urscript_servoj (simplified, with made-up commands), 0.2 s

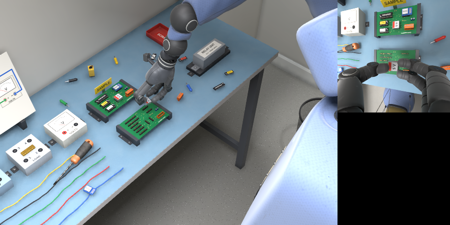R joints 104 43 -114 118 -54 -8 -103, 734 -132 112, 25 25 -94, -5 -96 -27, 17, tips 0 -22 159, 15 18 161, -15 18 160. Torso joints 706. Base. Camera -120 744 1373, 44 -51 -74, -75 -66 1
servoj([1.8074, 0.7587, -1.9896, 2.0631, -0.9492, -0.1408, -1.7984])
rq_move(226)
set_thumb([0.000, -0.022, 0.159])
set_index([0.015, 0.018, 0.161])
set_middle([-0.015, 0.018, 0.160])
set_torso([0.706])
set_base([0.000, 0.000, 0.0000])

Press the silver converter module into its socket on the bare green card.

servoj([1.8275, 0.6086, -2.0147, 1.9709, -1.1079, 0.0049, -1.7645])
rq_move(250)
set_thumb([0.000, -0.013, 0.155])
set_index([0.015, 0.010, 0.157])
set_middle([-0.015, 0.011, 0.157])
set_base([0.000, 0.000, 0.0006])
